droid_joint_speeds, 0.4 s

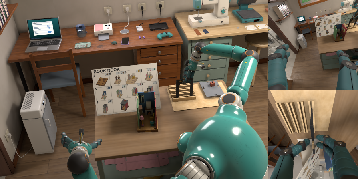R joints 90 114 -85 94 -59 68 47, 417 -529 1038, 28 21 -94, -63 78 -2, 17, tips 0 -18 146, 12 17 147, -12 16 147. L joints 38 78 27 99 -68 81 -124, 464 361 1271, 62 -66 -43, -78 -56 -26, 126, tips 0 75 145, 12 -74 147, -12 -74 147. Torso joints 470. Base. Camera -247 941 2152, 47 -65 -59, -83 -55 -7

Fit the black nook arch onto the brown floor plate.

[-0.01, -0.01, 0.00, 0.00, 0.00, -0.01, 0.00, 0.94, 0.000, 0.014, 0.000, 0.000, -0.013, 0.000, 0.000, -0.011, 0.000, 0.00, 0.00, 0.00, 0.00, 0.00, 0.00, 0.00, 0.00, 0.000, 0.000, 0.000, 0.000, 0.000, 0.000, 0.000, 0.000, 0.000, 0.000, 0.000, 0.000, 0.000]
